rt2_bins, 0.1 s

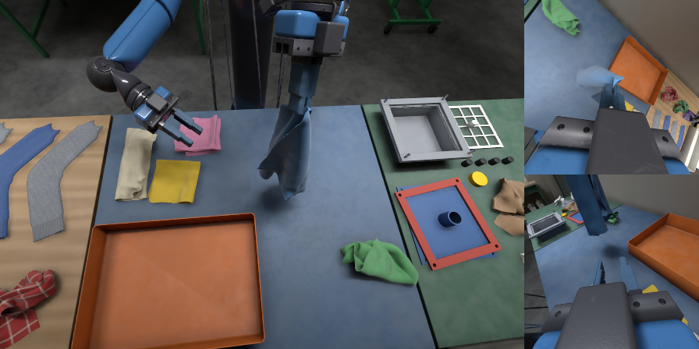R 431 -132 205, 44 81 -37, 88 -48 0, 30. L 486 87 400, 57 -3 -82, 40 -86 31, 3. Base. Camera 738 10 704, -39 5 -92, 0 100 6

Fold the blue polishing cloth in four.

0 128 128 128 128 128 128 174 128 128 128 128 128 128 242 128 128 128
